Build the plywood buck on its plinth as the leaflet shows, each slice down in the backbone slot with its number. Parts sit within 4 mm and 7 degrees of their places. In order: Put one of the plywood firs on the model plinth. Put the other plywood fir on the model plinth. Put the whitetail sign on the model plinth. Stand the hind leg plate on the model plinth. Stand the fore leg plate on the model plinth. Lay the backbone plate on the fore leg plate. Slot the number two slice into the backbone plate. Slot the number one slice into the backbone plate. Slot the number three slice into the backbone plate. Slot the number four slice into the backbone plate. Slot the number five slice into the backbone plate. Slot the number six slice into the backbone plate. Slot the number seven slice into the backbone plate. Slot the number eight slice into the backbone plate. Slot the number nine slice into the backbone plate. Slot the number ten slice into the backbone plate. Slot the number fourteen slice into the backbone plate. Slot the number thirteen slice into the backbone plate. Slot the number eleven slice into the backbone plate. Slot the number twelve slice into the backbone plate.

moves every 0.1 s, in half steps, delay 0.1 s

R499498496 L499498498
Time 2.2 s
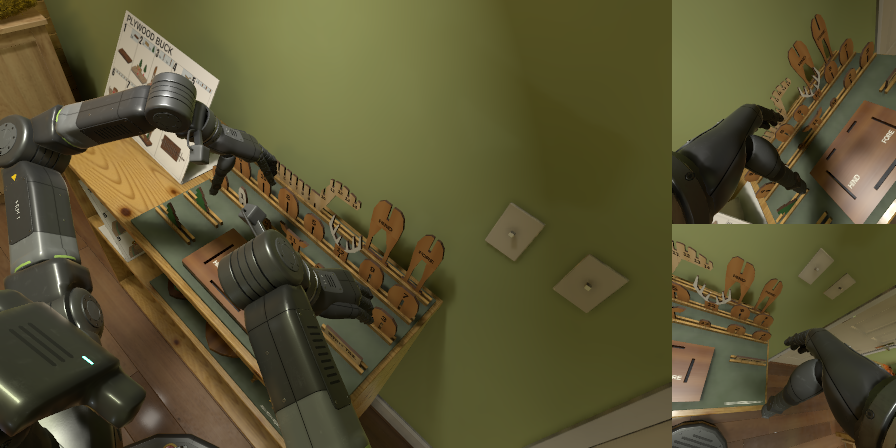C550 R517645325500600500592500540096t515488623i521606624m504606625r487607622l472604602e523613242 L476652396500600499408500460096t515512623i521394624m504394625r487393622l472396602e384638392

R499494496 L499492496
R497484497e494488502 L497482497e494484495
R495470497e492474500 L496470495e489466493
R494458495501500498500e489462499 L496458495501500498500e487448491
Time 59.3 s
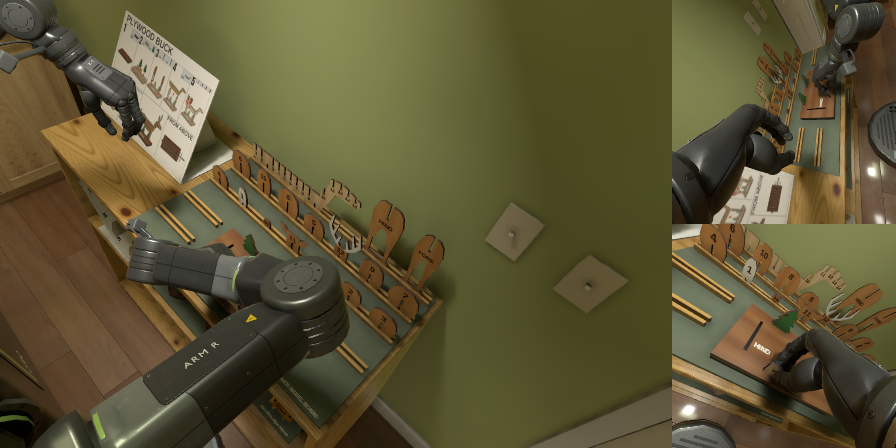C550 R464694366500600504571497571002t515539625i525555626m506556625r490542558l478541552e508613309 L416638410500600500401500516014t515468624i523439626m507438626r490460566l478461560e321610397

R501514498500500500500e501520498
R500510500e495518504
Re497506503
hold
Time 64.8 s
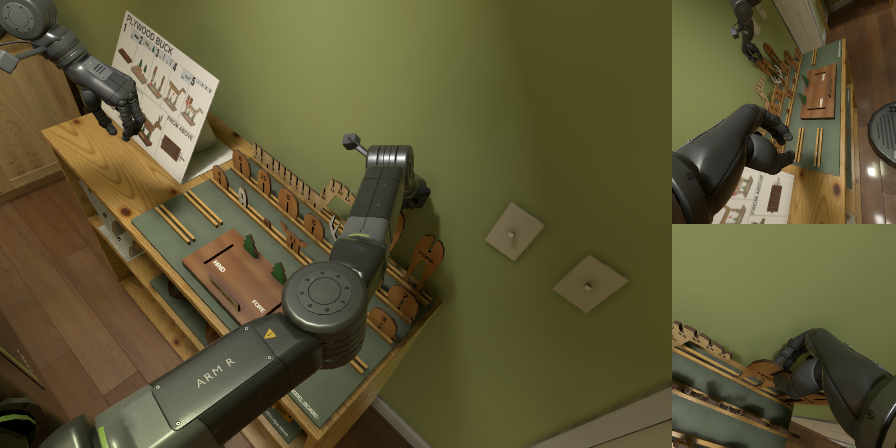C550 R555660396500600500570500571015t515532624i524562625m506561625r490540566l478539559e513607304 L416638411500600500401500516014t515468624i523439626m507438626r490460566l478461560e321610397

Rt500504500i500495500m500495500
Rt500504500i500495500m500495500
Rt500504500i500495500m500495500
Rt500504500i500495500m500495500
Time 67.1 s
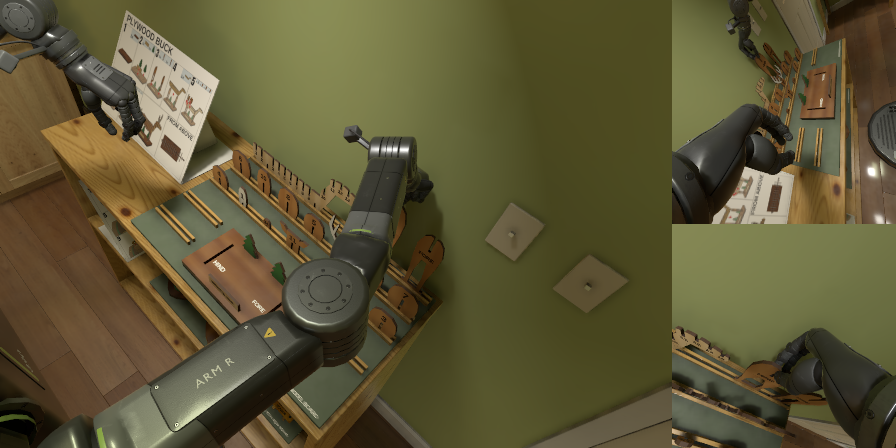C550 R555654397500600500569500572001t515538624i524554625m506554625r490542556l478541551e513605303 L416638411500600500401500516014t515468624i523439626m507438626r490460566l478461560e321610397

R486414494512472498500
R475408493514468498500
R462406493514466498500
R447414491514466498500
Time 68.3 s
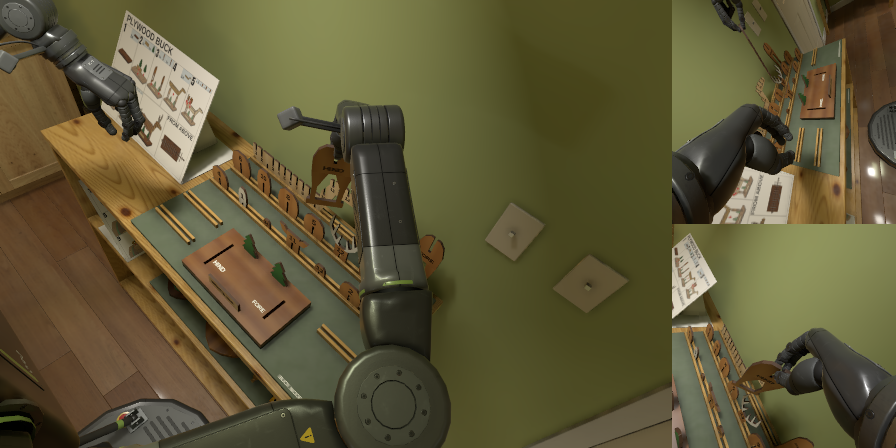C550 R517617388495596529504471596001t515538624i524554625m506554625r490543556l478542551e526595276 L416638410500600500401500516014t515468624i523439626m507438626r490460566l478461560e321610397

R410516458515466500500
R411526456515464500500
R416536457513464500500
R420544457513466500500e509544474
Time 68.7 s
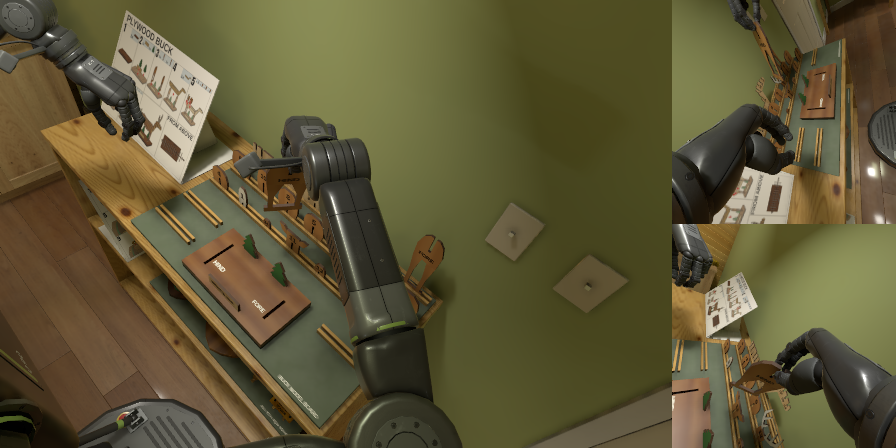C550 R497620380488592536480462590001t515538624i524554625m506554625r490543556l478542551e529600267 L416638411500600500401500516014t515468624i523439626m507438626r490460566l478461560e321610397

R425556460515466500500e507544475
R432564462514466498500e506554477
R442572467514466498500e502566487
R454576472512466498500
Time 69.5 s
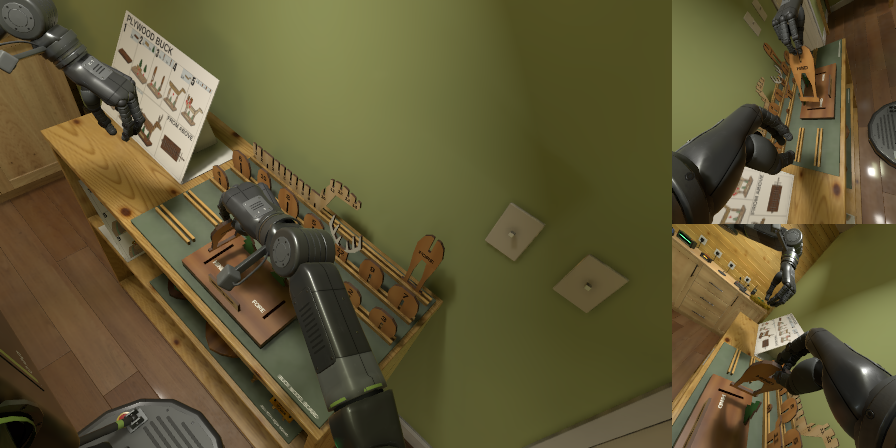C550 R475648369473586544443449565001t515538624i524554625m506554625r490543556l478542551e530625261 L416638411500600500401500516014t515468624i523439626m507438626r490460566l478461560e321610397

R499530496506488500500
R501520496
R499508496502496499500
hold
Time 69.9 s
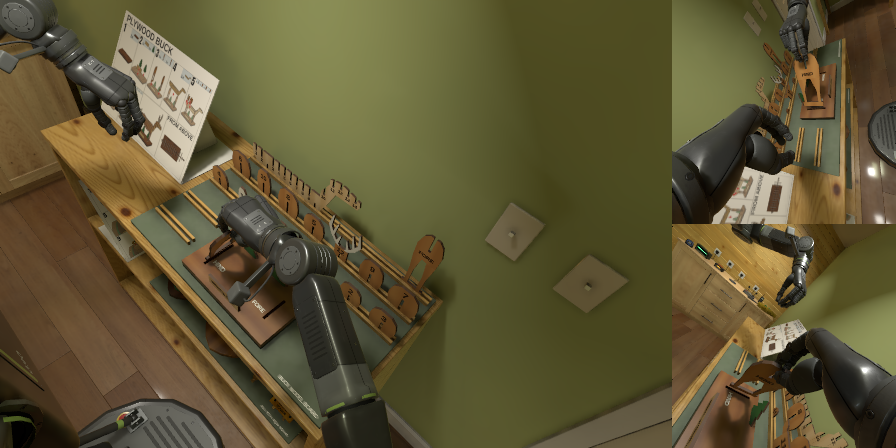C550 R475654368469584544439447559001t515538624i524554625m506554625r490543556l478542551e528633261 L416638411500600500401500516014t515468624i523439626m507438626r490460566l478461560e321610397

R501498498
hold
hold
hold
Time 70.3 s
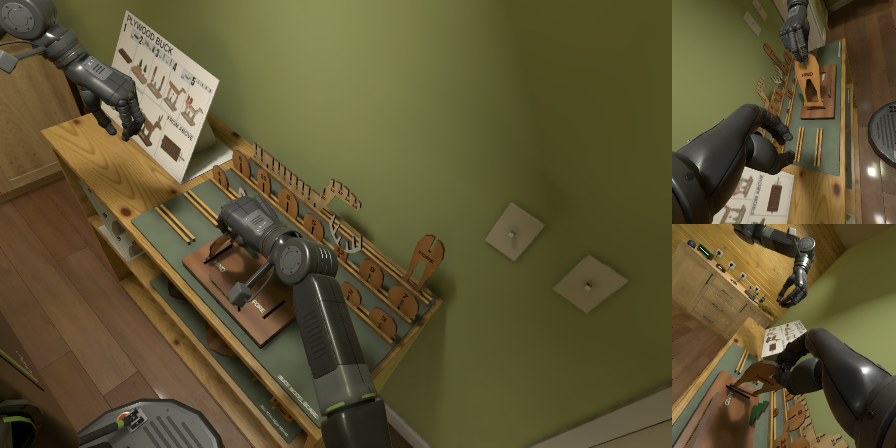C550 R475654368469584544438447558001t515538624i524554625m506554625r490543556l478542551e528634261 L416638411500600500401500516014t515468624i523439626m507438626r490460566l478461560e321610397

R502504499501502502500t500511497m500494498r500501500
R502508501502502506500
R500510500502502506500
R500508500502502506500
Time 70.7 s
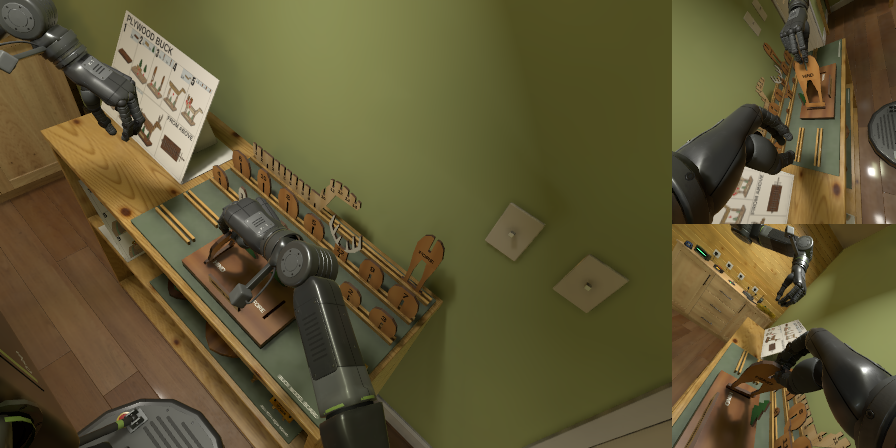C550 R475656369468583545440445558001t515538624i524554625m506554626r490543556l478542551e527635261 L416638411500600500401500516014t515468624i523439626m507438626r490460566l478461560e321610397

R502508499
R503510497
R505508494
R505504494497500497500e504486499
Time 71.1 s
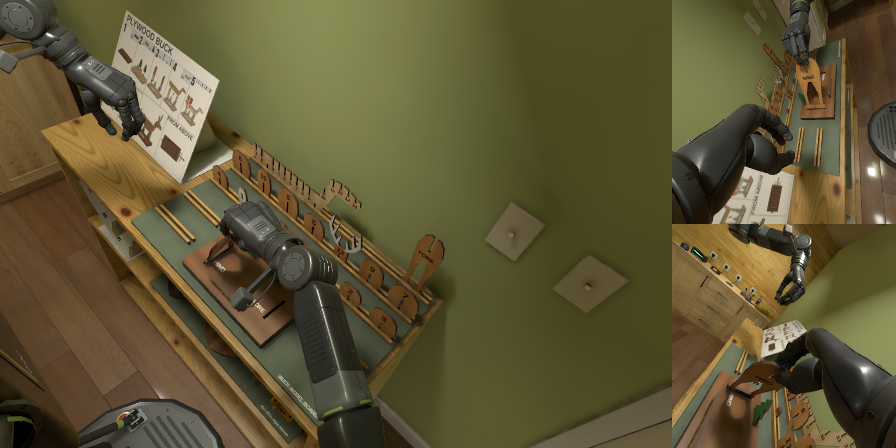C550 R475658369466583545441444559001t515538624i524554625m506554626r490543556l478542551e526637260 L416638411500600500401500516014t515468624i523439626m507438626r490460566l478461560e321610397

R493492504491500490500
R479484519483500484500
R463480530477500480500
R459478538475502474500
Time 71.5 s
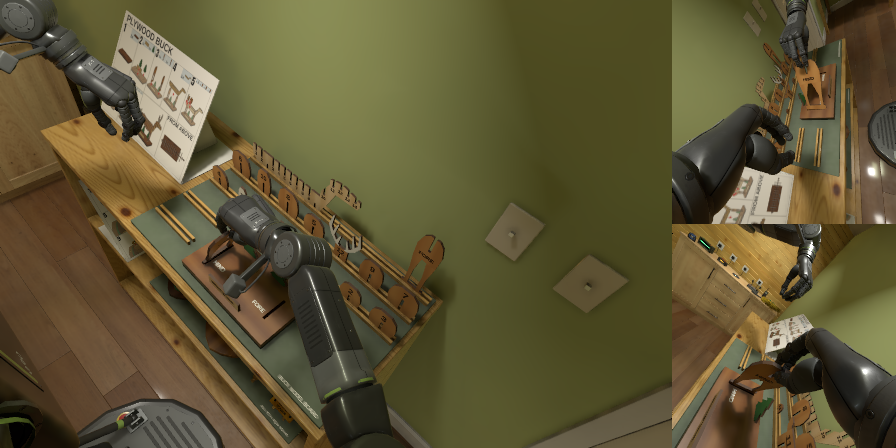C550 R473657371473589538437454563001t515538624i524554625m506554626r490543556l478542551e528631265 L416638410500600500401500516014t515468624i523439626m507438626r490460566l478461560e321610397

R457482538475502472500
R457486538475500472500
R460492535475500474500e465430590 Le500502500
R461496531478502477500
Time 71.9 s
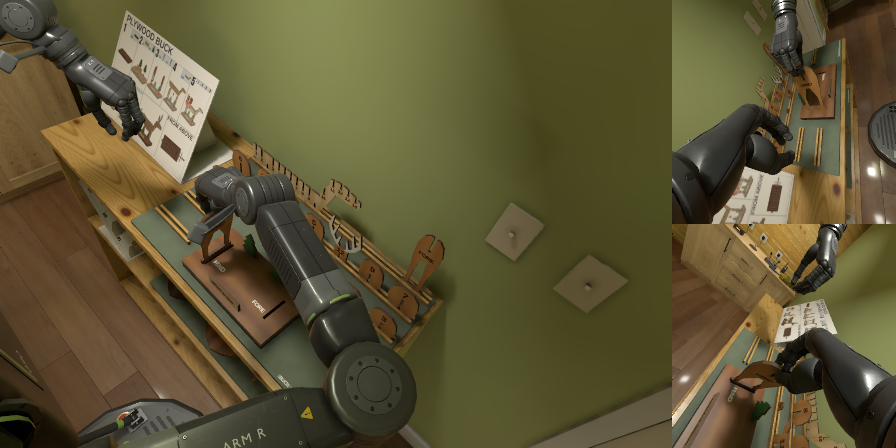C550 R464654379492598520431480569001t514538624i524553625m506554626r490543556l478542551e525615284 L416638411500600500401500516014t515468624i523439626m507438626r490460566l478461560e321610397

R469500522483502484500
R477502513487500491500
R489504505491498499500
R496504499494498502500
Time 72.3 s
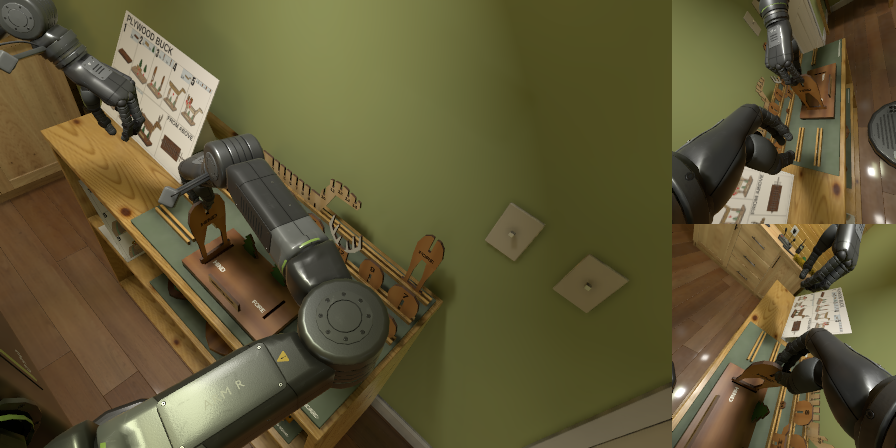C550 R459653384502600508430496571001t514538624i524553625m506554626r490543556l478542551e518605297 L416638411500600500401500516014t515468624i523439626m507438626r490460566l478461560e321610397

R501504496497500503500
R501504496
hold
hold
R506490492504500505500
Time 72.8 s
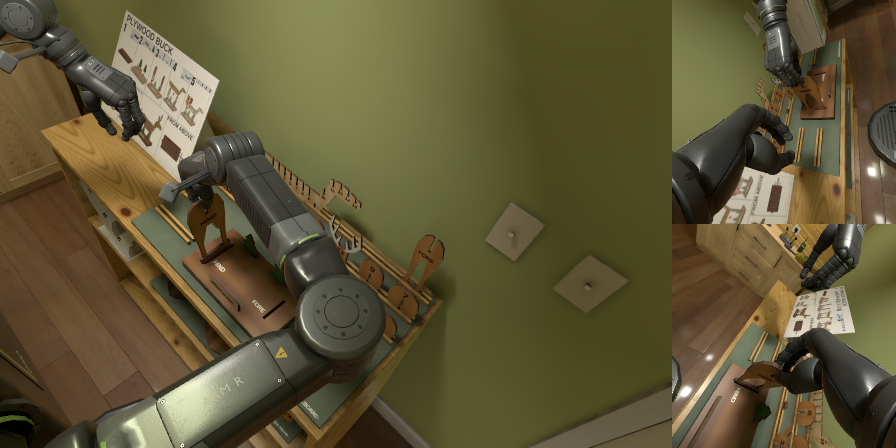C550 R458653384501600506430496571001t514538624i524553625m506554626r490543556l478542551e517606299 L416638410500600500401500516014t515468624i523439626m507438626r490460566l478461560e321610397

R512480486509500508500t502511496m500493496
R525482473517500516500
R536492462523502520500
R543502456524502524500
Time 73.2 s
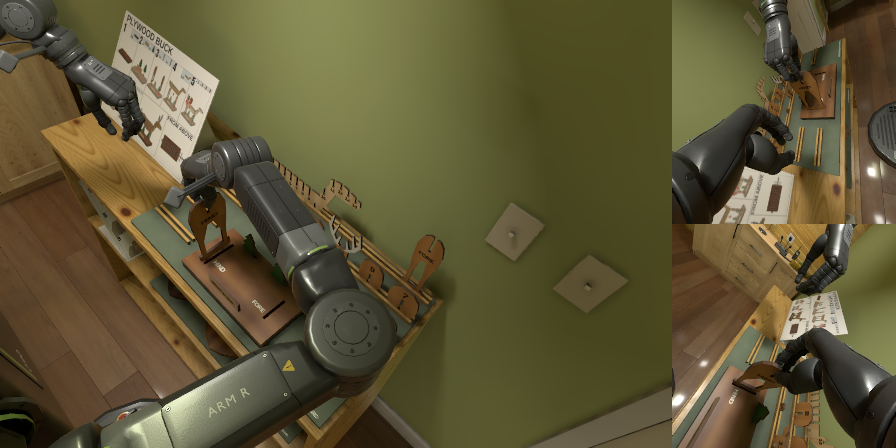C550 R461651382496599512431488571001t514538624i524553625m506554626r490543556l478542551e520608293 L416638411500600500401500516014t515468624i523439626m507438626r490460566l478461560e321610397

R541506456524502524500e532556413
R540510459524502524500e522558416
R535512464523502522500
R531514470520502517500
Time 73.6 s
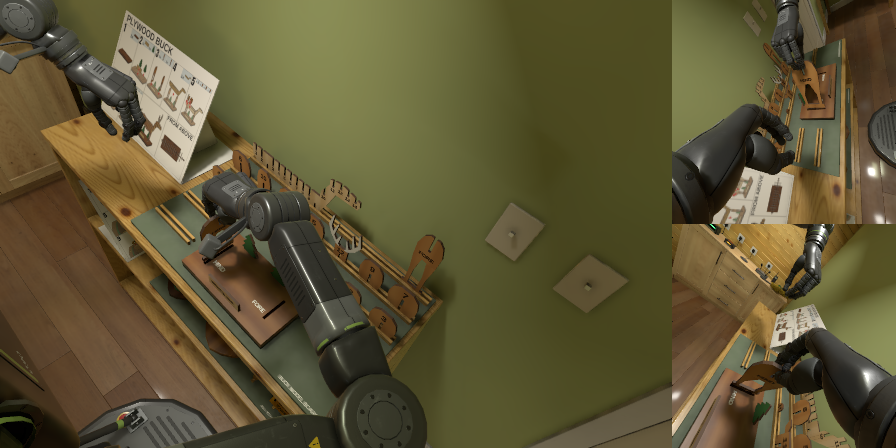C550 R469652374479593530436464568001t514538624i524553625m507554625r490543556l478542551e528620274 L416638410500600500401500516014t515468624i523439626m507438626r490460566l478461560e321610397

R524514476514502510500
R516510483506500506500
R507508489
R505504494
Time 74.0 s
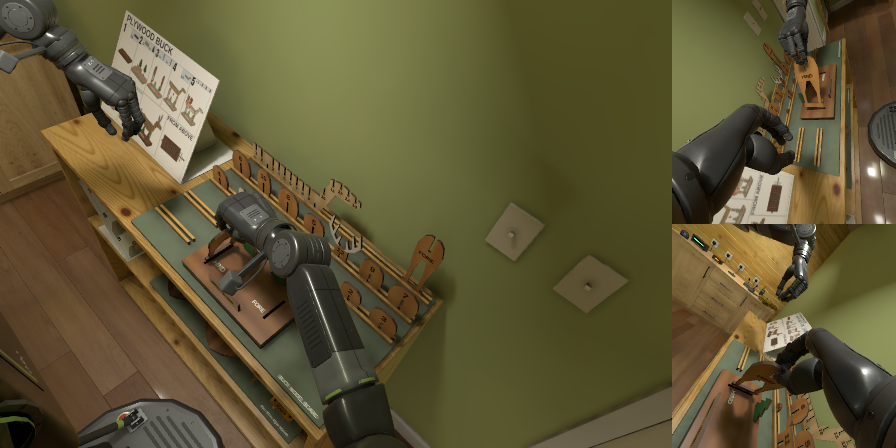C550 R474655369471587539441452564001t514538624i524553625m507554625r490543556l478542551e528629263 L416638410500600500401500516014t515468624i523439626m507438626r490460566l478461560e321610397

hold
Rt503511496m499494497
hold
hold
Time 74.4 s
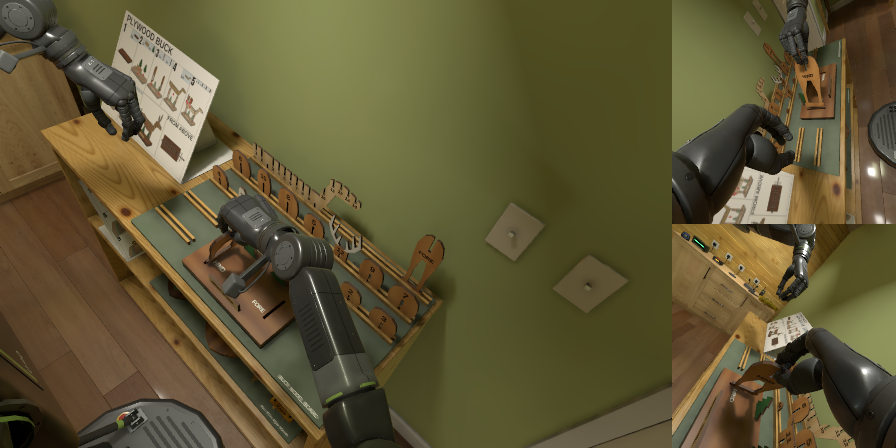C550 R474656369471587539441452564001t515538624i524553625m506554625r490543556l478542551e528630263 L416638411500600500401500516014t515468624i523439626m507438626r490460566l478461560e321610397

R501500496504500501500
R503502495507498504500t502508498i499496499m500495498
R503504495508498506500
R503504495507498504500
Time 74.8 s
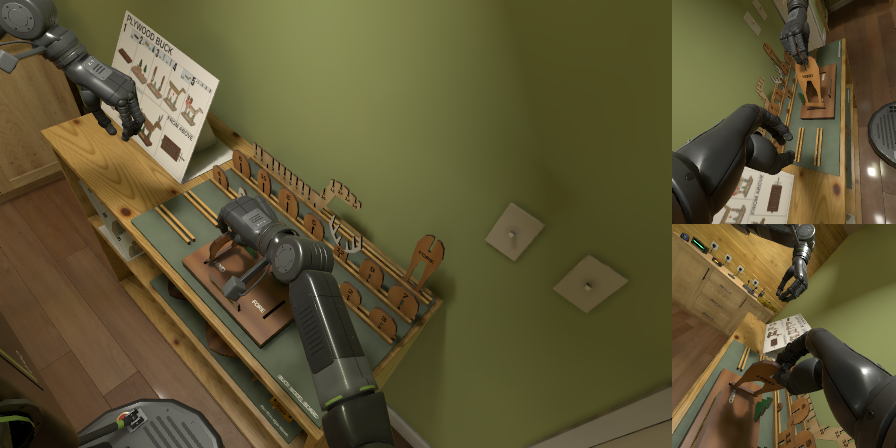C550 R474656369470586541441449563001t515538624i524554626m506554626r490543556l478542551e528632262 L416638411500600500401500516014t515468624i523439626m507438626r490460566l478461560e321610397

R501506496
R501508498
R503506495
R505504494498500499500
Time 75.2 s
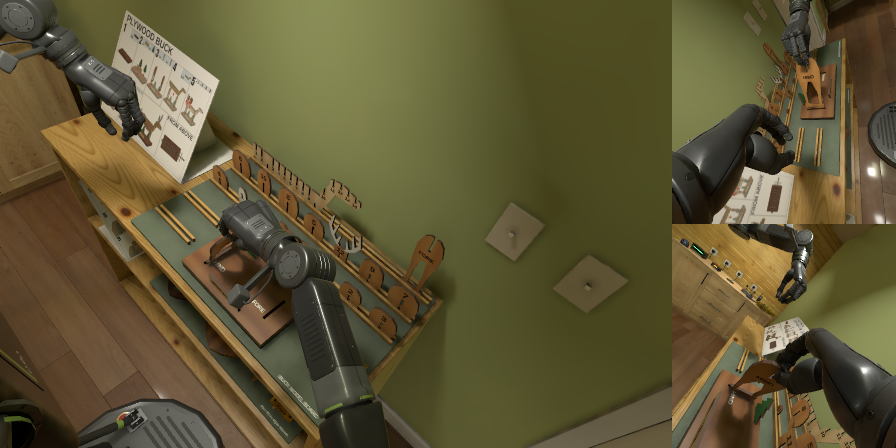C550 R475658369468584543441446561001t515538624i524554626m506554626r490543556l478542551e527635261 L416638410500600500401500516014t515468624i523439626m507438626r490460566l478461560e321610397

R493494504491500490500
R478484517483500484500
R465478529478500477500e505418572
R461480537475502474500t502510497e494410590
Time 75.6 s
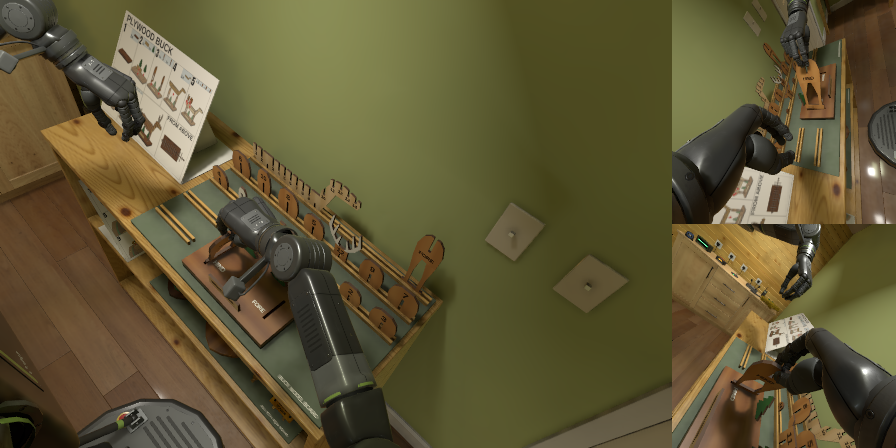C550 R473657370473589538438454564001t515537624i524554626m506554626r490543556l478542551e528630265 L416638410500600500401500516014t515468624i523439626m507438626r490460566l478461560e321610397

R458480540475502472500t502511496i498495498m499495497e482416593
R457484538475502472500t502512496m499494497e472426592
R458490534475500474500e463434591
R461496531478500477500t502511496e458448582 Le500502500
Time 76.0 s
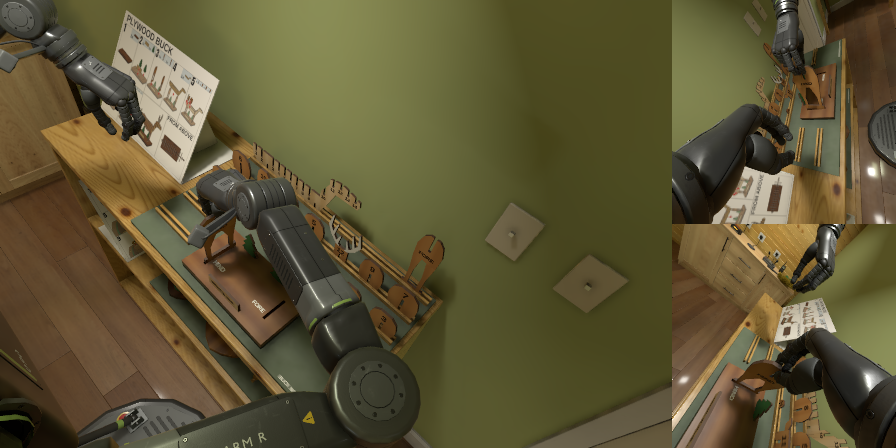C550 R465654378492597521432479571001t515538624i523554626m506554625r490543556l478542551e524612284 L416638411500600500401500516014t515468624i523439626m507438626r490460566l478461560e321609397

R469500522483500484500
R479502513487500491500
R489504505491500499500
R498506499494500502500
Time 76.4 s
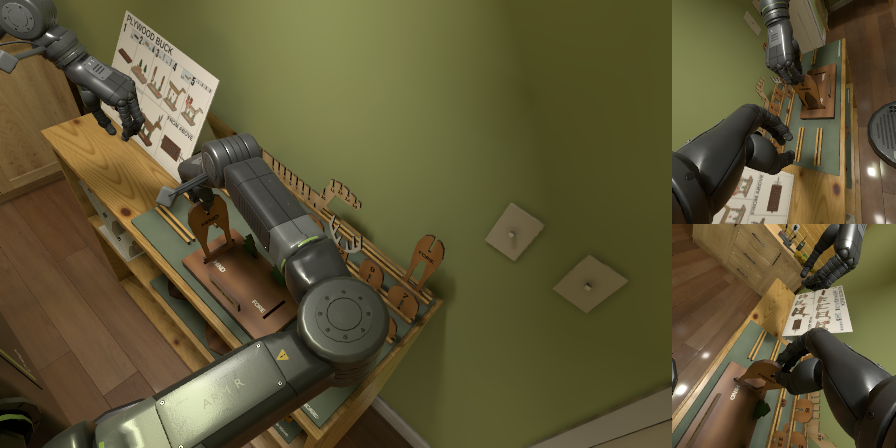C550 R459653383504600507431497572001t515538624i523554626m506553625r490543556l478542551e517604298 L416638411500600500401500516014t515468624i523439626m507438626r490460566l478461560e321610397

R501506496497500503500
R501504496
hold
hold
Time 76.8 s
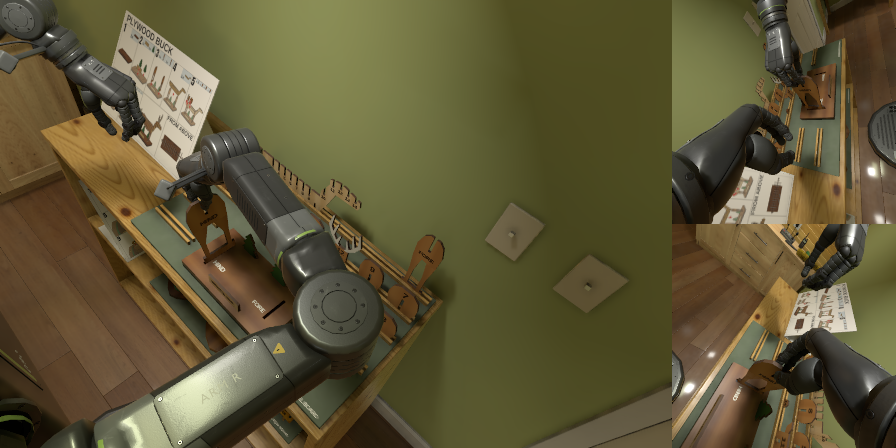C550 R458653384503600504431499572001t515538624i523554626m506553625r490543556l478542551e516604299 L416638410500600500401500516014t515468624i523439626m507438626r490460566l478461560e321610397

R506490492504498505500
R512480486509498510500
R528482475515496516500t501509497m500496498
R537492464522494523500t500507498i500496498
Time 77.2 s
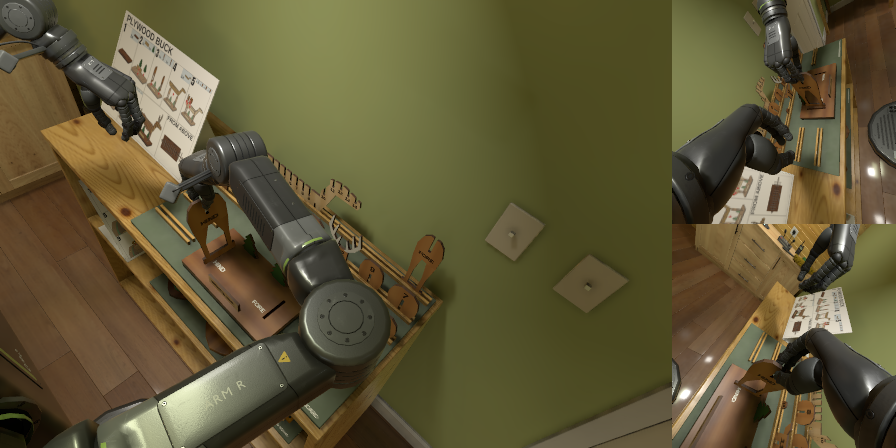C550 R459651382499600508430493571001t515538624i523554626m506553625r490543556l478542551e518605297 L416638411500600500401500516014t515468624i523439626m507438626r490460566l478461560e321610397

R544502457525494526500t500508498
R544506457525494526500
R538510461524494524500t500510497i499495499e520568427
R536514466523494522500t500508498i499496499e512566429
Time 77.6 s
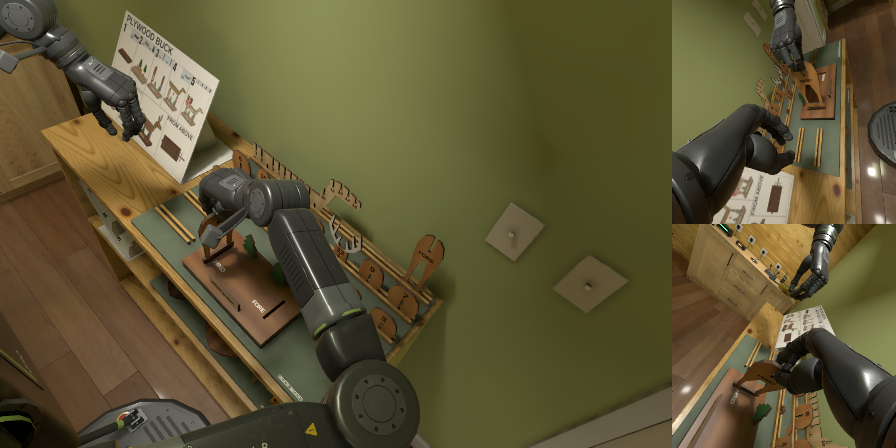C550 R468652375480595525431469565001t515538624i524554625m506554625r490543556l478542551e526618280 L416638410500600500401500516014t515468624i523439626m507438626r490460566l478461560e321610397

R531514472518494519500t500509497i498495498e504558444
R528512475513496515500t500507498
R518512482507498508500i499496499
R509510489
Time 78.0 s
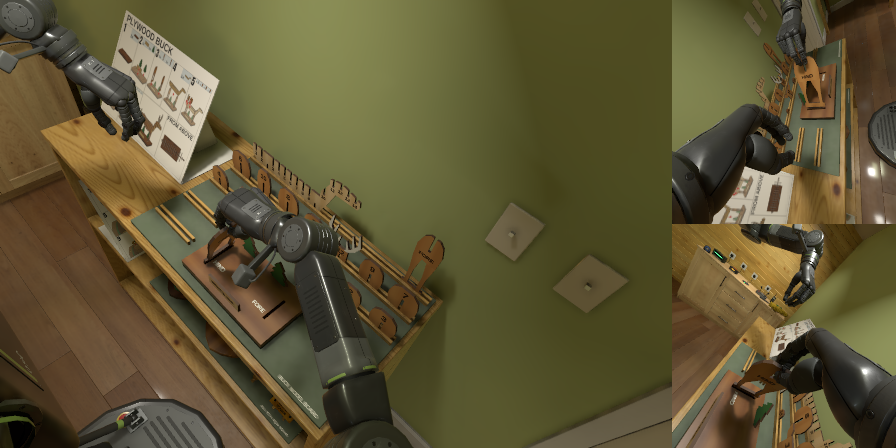C550 R474655370468588535434453558001t515538624i523554625m506554626r490543556l478542551e527630268 L416638411500600500401500516014t515468624i523439626m507438626r490460566l478461560e321610397

R503504495
hold
hold
R501500496504502505500
R502502493509504508500
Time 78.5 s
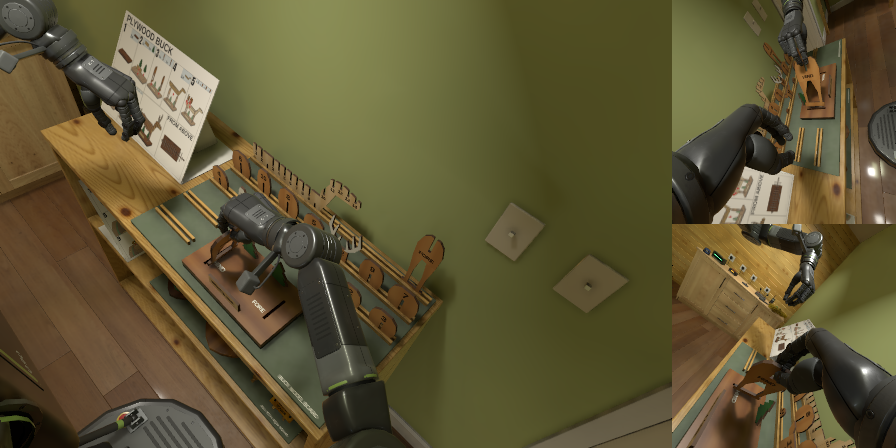C550 R474656369467588535434452558001t515538624i524554626m506554626r490543556l478542551e527632266 L416638411500600500401500516014t515468624i523439626m507438626r490460566l478461560e321610397

R504504493509504510500
R505504494509502508500
R503506497506502505500
R501508498
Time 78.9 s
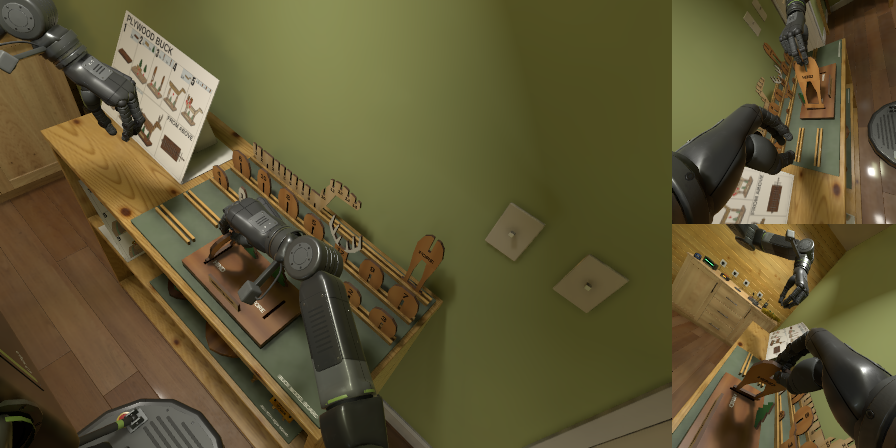C550 R475657369463583541438445556001t515538624i524554626m506554626r490543556l478542551e526637263 L416638410500600500401500516014t515468624i523439626m507438626r490460566l478461560e321610397

R503506495500500500500
R502504493498500499500
R493494504491500492500
R478484517483500484500
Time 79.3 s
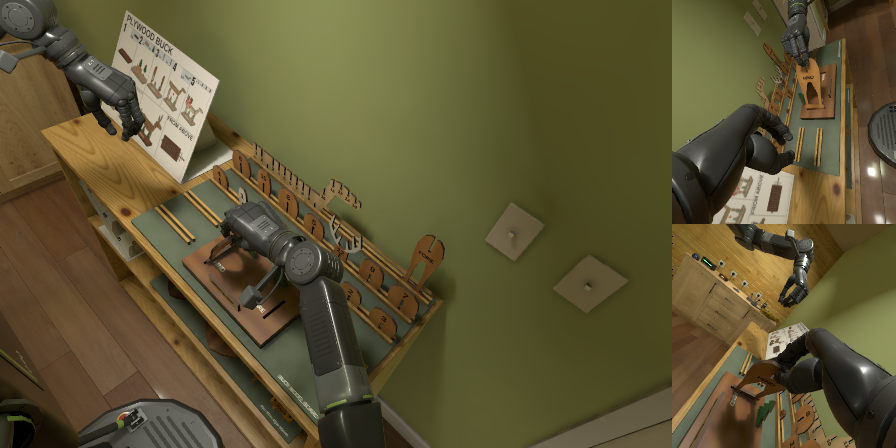C550 R475659369463583541439445556001t515538624i524554626m506554626r490543556l478542551e526638262 L416638411500600500401500516014t515468624i523439626m507438626r490460566l478461560e321610397

R465478529478500477500t501508497i499496498
R461480537475500474500e498410584
R460482539473500473500t501510497i499495498e486412592
R457484538475502472500t501511497e475418591
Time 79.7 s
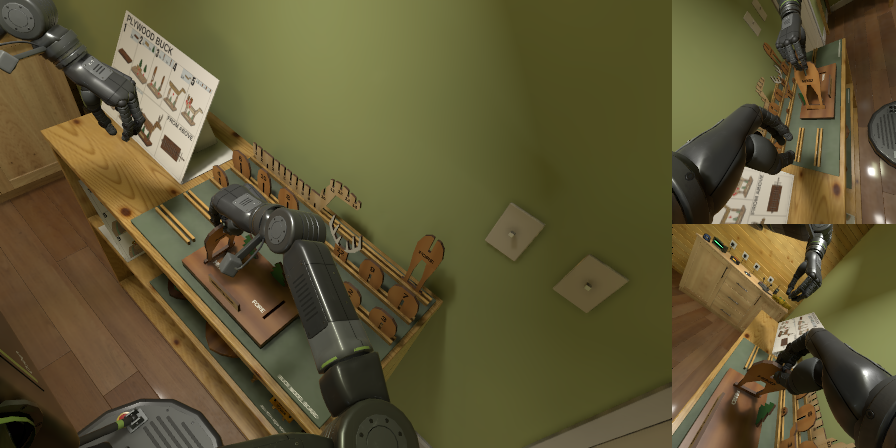C550 R469656374475593528432463563001t515538624i524554626m506554625r490543556l478542551e527624275 L416638410500600500401500516014t515468624i523439626m507438626r490460566l478461560e321610397

R458490534477502473500t501511496m500495497
R463496528478500477500t501510497m500495498
R469500522481500485500t501510496m500494497
R477502515485500492500i499494498
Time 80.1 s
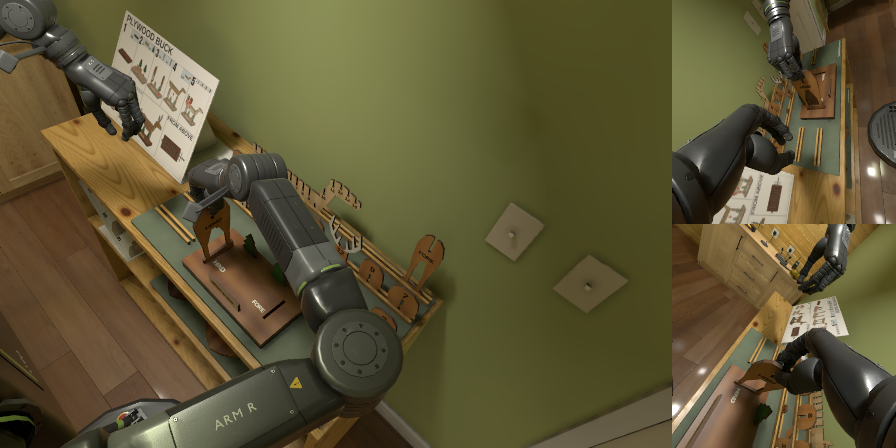C550 R461654382494599511428488568001t515538624i524554626m506554625r490543556l478542551e520610293 L416638411500600500401500516014t515468624i523439626m507438626r490460566l478461560e321610397

R489504505491500499500
R498504499496500501500m499495498
R501504496499500502500
hold
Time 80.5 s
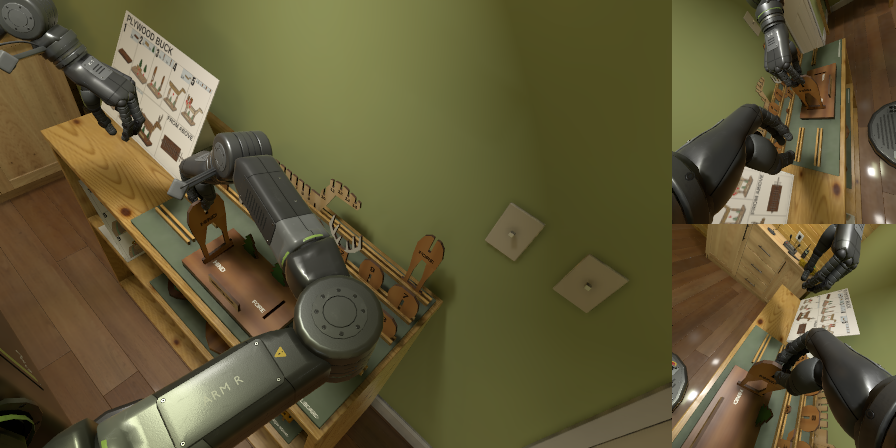C550 R458654384497600503428496569001t515538624i524553626m506554625r490543556l478542551e516607299 L416638411500600500401500516014t515468624i523439626m507438626r490460566l478461560e321610397

hold
hold
R506490492503500503500
R512480484509500508500
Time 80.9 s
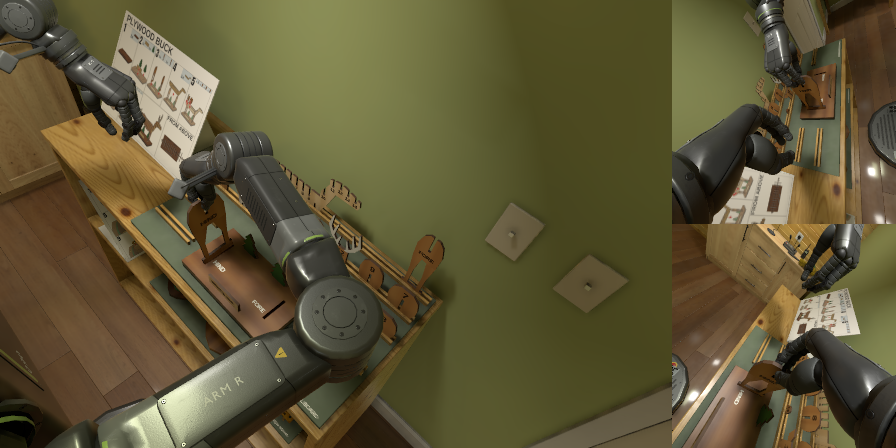C550 R458654384497600503428496569001t515538624i524554626m506554625r490543556l478542551e516607299 L416638410500600500401500516014t515468624i523439626m507438626r490460566l478461560e321610397

R525482473517500516500t501509498i498495498
R537492464522500523500t501507498i498496498m500496498
R542502458525500526500t501508498
R542506458525500526500e528564420
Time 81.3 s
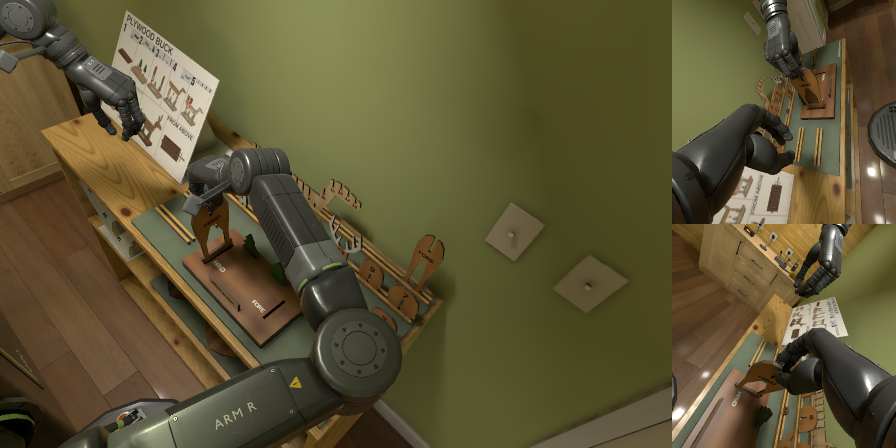C550 R463651380487598513429481568001t515538624i524554625m506554625r490543556l478542551e522613289 L416638411500600500401500516014t515468624i523439626m507438626r490460566l478461560e321610397

R538510461524500524500e520564421
R537512464522500525500e511566426
R531516470518500519500
R526514475514500512500
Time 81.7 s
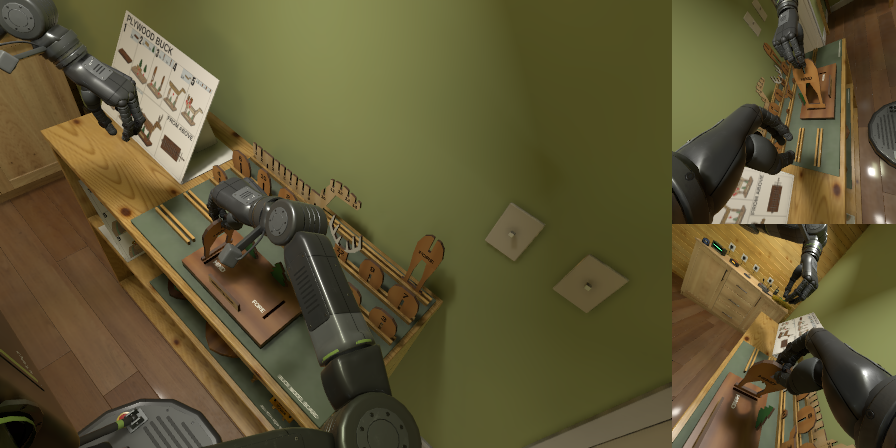C550 R470653373469590530435457563001t515538624i523554625m506554626r490543556l478542551e527627272 L416638410500600500401500516014t515468624i523439626m507438626r490460566l478461560e321610397

R516512483506500506500
R509508489
hold
R501500498
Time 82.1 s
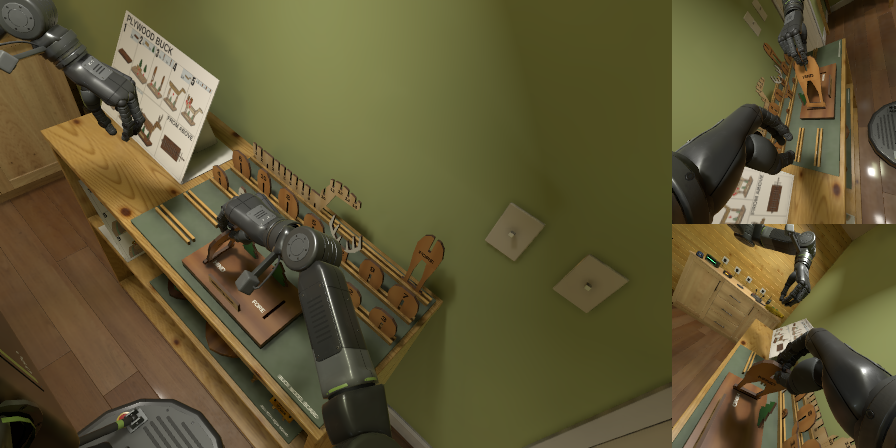C550 R474656369464586535438450560001t515538624i523554625m506554626r490543556l478542551e527633265 L416638410500600500401500516014t515468624i523439626m507438626r490460566l478461560e321610397

hold
hold
R501500496504500501500
R502502493509500501500
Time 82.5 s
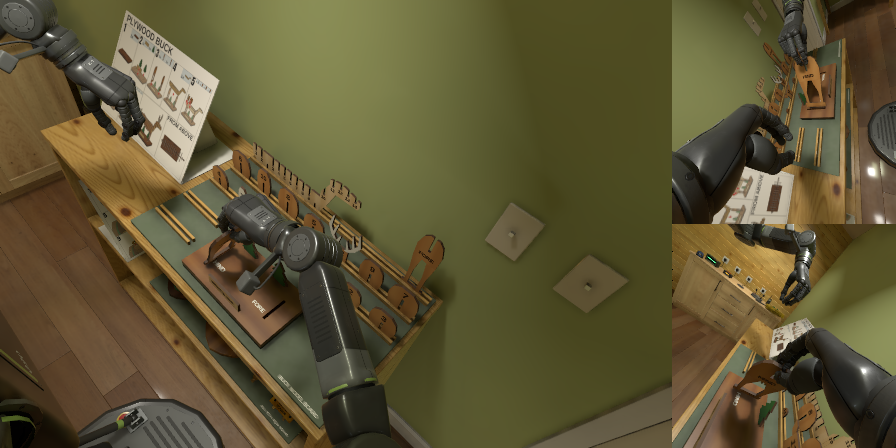C550 R474656369464587535438450560001t515538624i523554625m506554626r490543556l478542551e527633265 L416638411500600500401500516014t515468624i523439626m507438626r490460566l478461560e321610397

R502504493509502503500
R503504495509502503500
R501506496
R501508496
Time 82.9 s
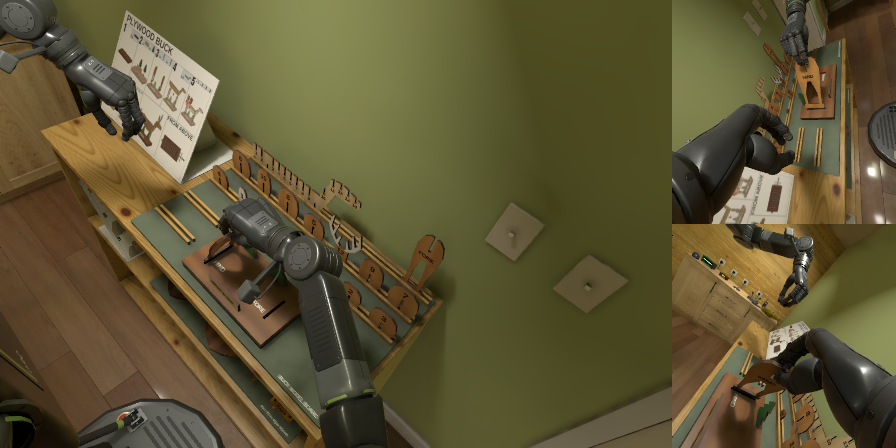C550 R475657369463584540439445557001t515538624i523554625m506554626r490543556l478542551e526637263 L416638410500600500401500516014t515468624i523439626m507438626r490460566l478461560e321610397

R503506495
R505502494497500497500
R493494504491500490500
R479484519485500484500
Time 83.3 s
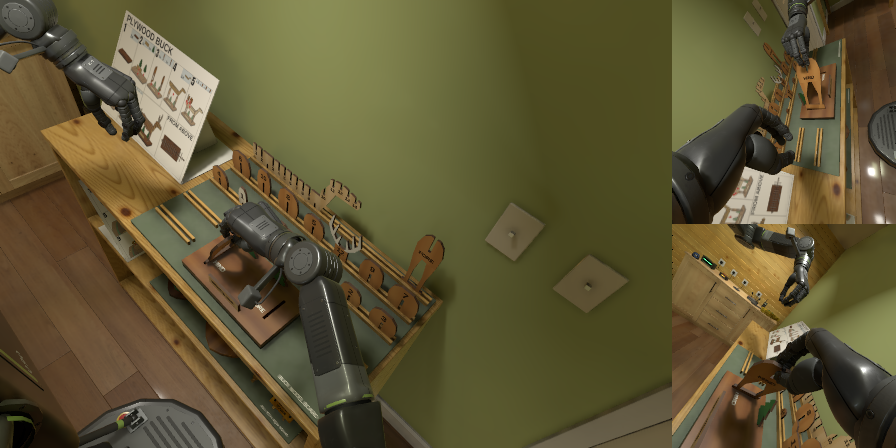C550 R475659369463584540439446557001t515538624i523554625m506554626r490543556l478542551e526637262 L416638411500600500401500516014t515468624i523439626m507438626r490460566l478461560e321610397

R465478529478500477500e506426567
R460478535475500474500e498412582
R457480538475500472500t501509497i500496499m500495497e487412588
R459486538475502472500t501510496i500495498m500494497e474422592
